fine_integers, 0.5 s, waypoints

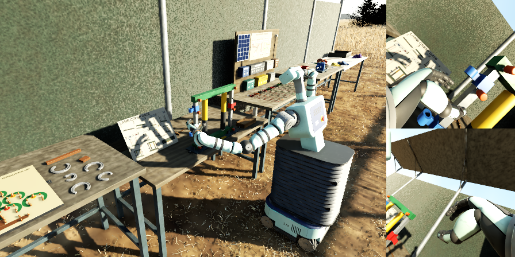R 375 -330 467, 56 69 -47, 39 27 88, 33, tips 13 16 104, 20 62 105, 5 62 105. L 589 583 261, 45 -88 12, -89 -46 -6, 52, tips 13 -7 104, 20 -72 105, 5 -72 105. Base. Camera -468 1649 883, 65 -64 -41, -71 -70 -2
37537,-32966,46681,9792,22708,14381,3300,1283,1607,10419,1987,6167,10479,515,6168,10491,58899,58304,26086,14275,-9362,16659,5237,1262,-659,10446,2005,-7161,10547,528,-7152,10529,0,0,0

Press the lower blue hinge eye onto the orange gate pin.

37566,-32979,46669,9803,22702,14400,3311,1298,1614,10421,1985,6135,10474,512,6122,10491,57502,59032,14114,15540,-9877,16057,5236,1264,-720,10447,2009,-7147,10549,524,-7172,10532,0,-21,0
